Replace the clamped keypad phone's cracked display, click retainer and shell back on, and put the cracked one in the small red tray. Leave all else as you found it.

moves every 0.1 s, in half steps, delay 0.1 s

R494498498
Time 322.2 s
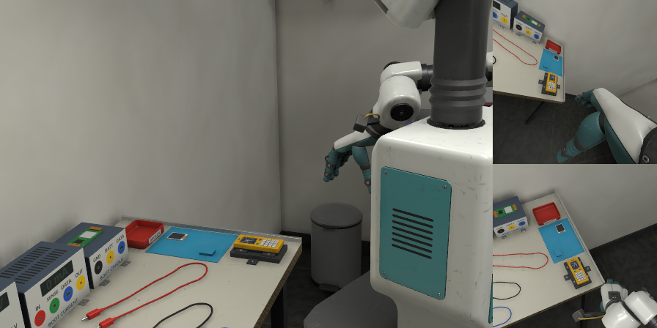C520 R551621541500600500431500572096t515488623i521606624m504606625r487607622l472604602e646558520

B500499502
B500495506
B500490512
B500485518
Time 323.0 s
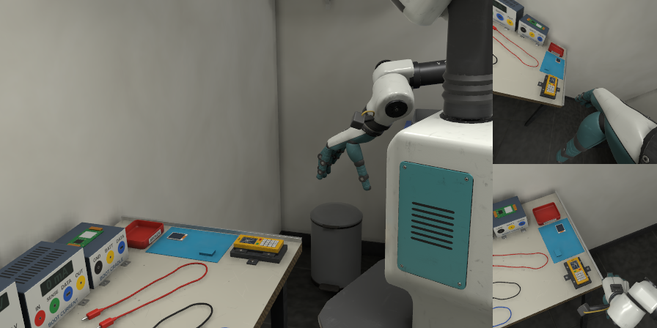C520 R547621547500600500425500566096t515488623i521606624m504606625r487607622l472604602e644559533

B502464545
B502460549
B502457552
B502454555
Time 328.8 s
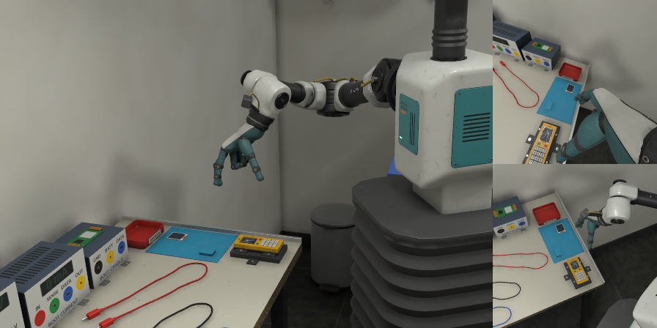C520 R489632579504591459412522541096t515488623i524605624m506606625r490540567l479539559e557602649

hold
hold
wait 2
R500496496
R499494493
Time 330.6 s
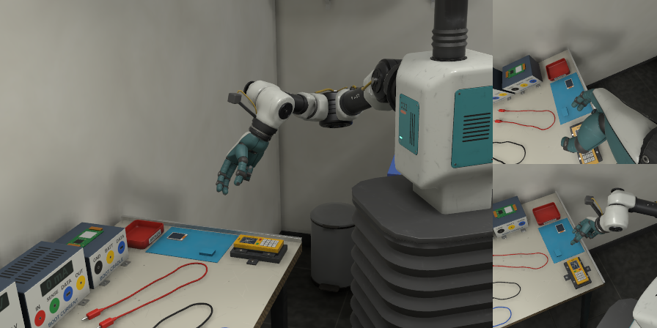C520 R483632571465560428459559569058t515512624i524585625m506585625r490540566l479539559e559609647

R492506488445572487500t500497500i500499500m500499500
R493506491445570487500i500503500r500500501l500500501
R496508494443572487500i500502500
R500512496443570485500
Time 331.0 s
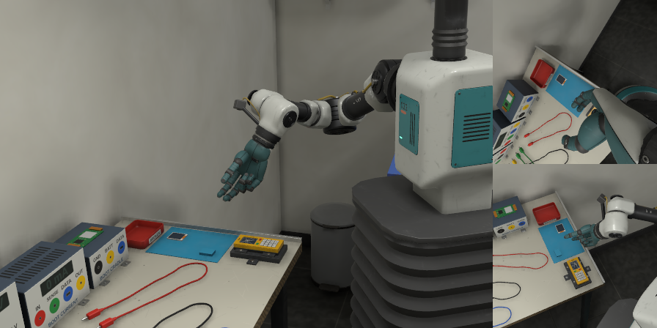C520 R480633570432536435498587550059t515510624i523584625m506584625r490540566l478539560e561614645

R502514494442570482500
R504514495443568480500
R508516497441568480500
R512518497441568480500
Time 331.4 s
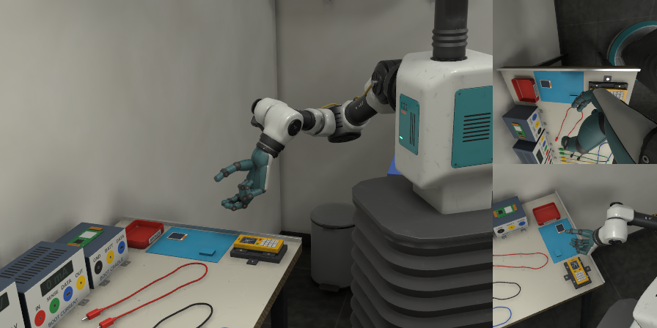C520 R480636571412525459522597511059t515510624i523584625m506584625r490540566l478539560e563618643

R515520495441568480500
R516522492442566478500
R520522489439566474500
R521522487439564474500
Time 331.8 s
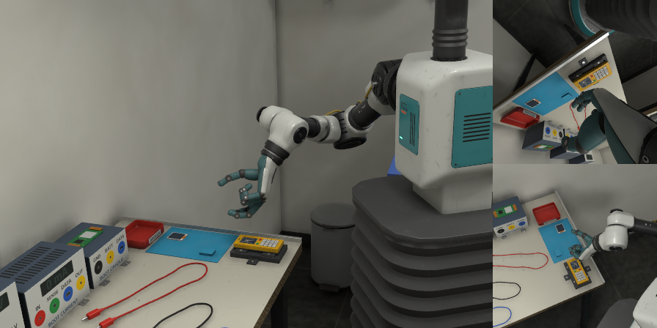C520 R484642571405531498528582450059t515510624i523584625m506584625r490540566l478539560e566623641

R523524486439564474500
R525524482439564474500
R527520477438562472500
R527518472436562471500
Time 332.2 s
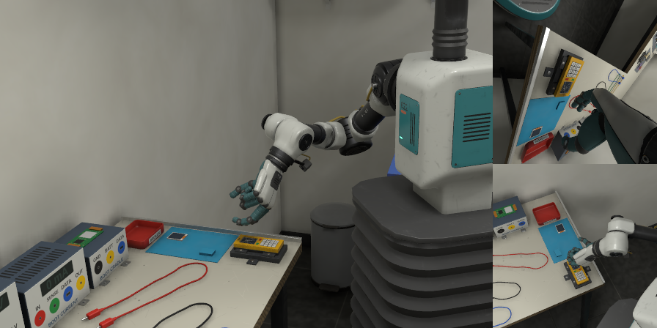C520 R489648569418553521507546412059t515510624i523584625m506584625r490540566l478539560e570627639

R527518472439560470500
R524514473446552473500
R519508475455542479500
R515506480466532483500
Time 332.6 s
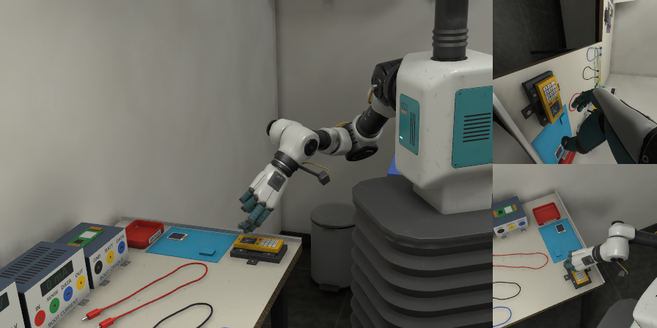C520 R494652564437574523479513403059t515510624i523584625m506584625r490540566l478539560e572629637

R511504485475524487500
R506500492486512492500
hold
R499498497500500500500
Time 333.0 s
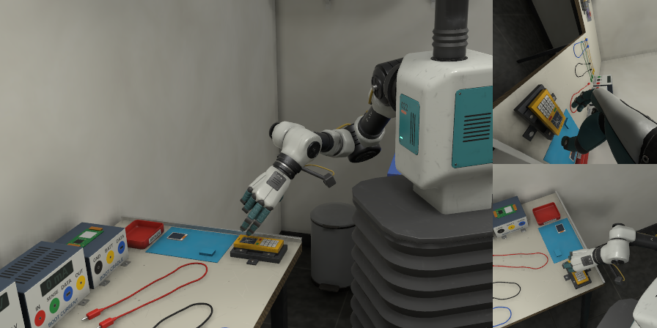C520 R497653562446582519466500406059t515509624i523584625m506584625r490540566l478539560e574630637

hold
hold
hold
R501498498500500496500t500504500i500498500m500498500
R502500496498500490500t500512499i500495500m500495499r500501498l501500498
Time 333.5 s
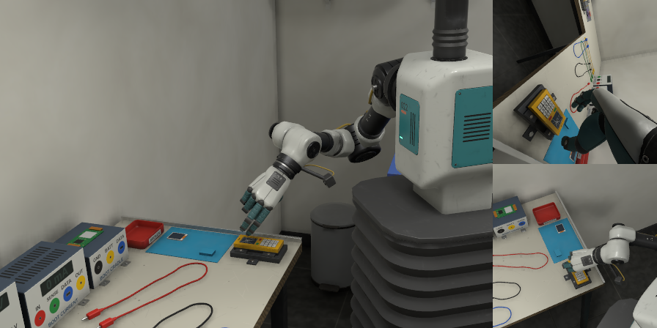C520 R497653562446582519466500406059t515510624i523584625m506584625r490540566l478539560e574630636

R500504496494500482500t500506500i500498500m500498500r500501500l501500500
R500506496491500475500t500498500r500500501
R502508496489500469500l500500501
R502510496489500469500
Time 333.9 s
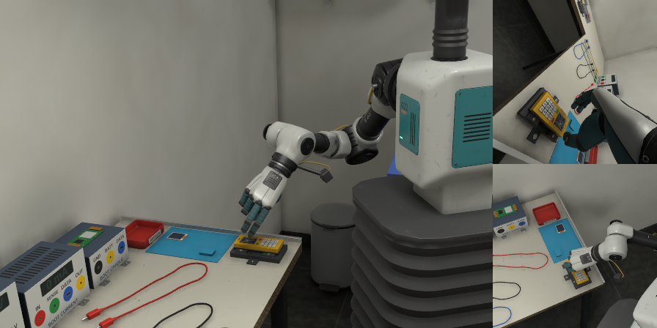C520 R497655562459590515466500406052t515515624i524581625m506581625r490540566l479539559e571632634

R502510496490502467500
R502510496488502467500
R500510494488500467500
R502512496489500469500
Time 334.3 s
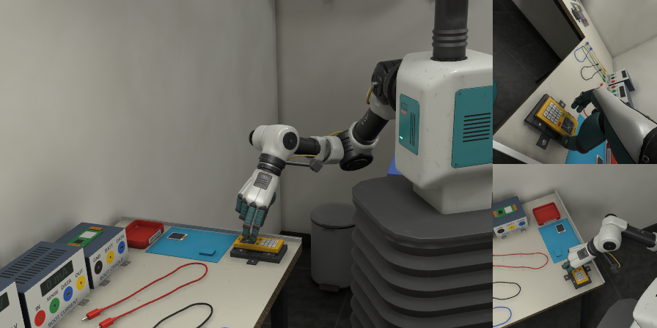C520 R498657561479597508465500406055t515512624i524582625m506581625r490540566l479539560e568634631

R502516496491500475500
R502520496493500480500
R502520496497500488500
R501520498
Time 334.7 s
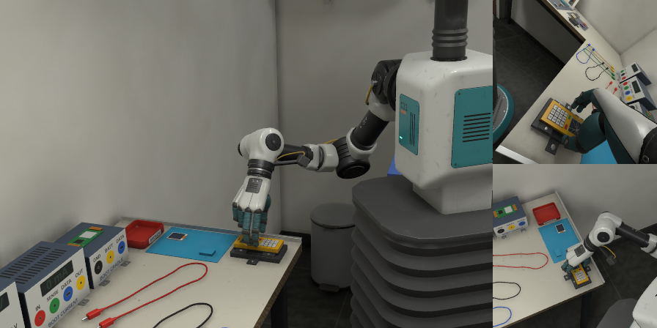C520 R499661560498600501466500406055t515512624i524582625m506581625r490540566l479539560e565638626

R501514498
R501508498500500500500
hold
hold
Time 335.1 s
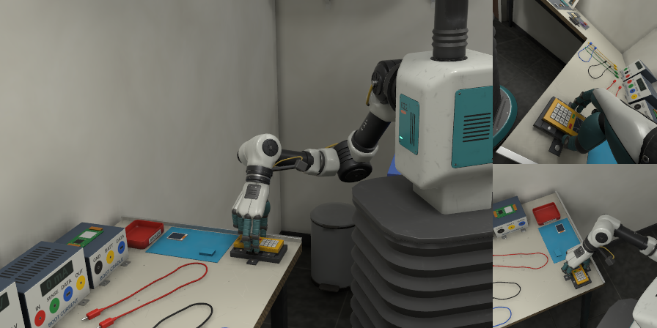C520 R499665560500600500466500406055t515512624i524582625m506581625r490540566l479539560e566639624

hold
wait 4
R502498501
hold
hold
